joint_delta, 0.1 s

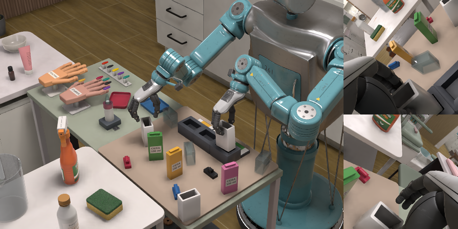R joints 59 16 -28 101 6 -111 48, 608 -206 123, 0 0 -100, 90 -43 0, 49, tips 15 15 124, 21 79 126, 4 79 125. L joints 89 17 -79 123 44 -113 89, 460 36 132, 0 10 -99, -100 1 0, 29, tips 15 -24 124, 20 -68 125, 4 -69 125. Torso joints 200. Base. Camera 1556 1146 1279, -51 -64 -57, -77 63 -3

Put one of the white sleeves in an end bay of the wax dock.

Rt500500500i500500500m500500500 L512499481497506513515485t501477493i500515496m500508498 B500500500
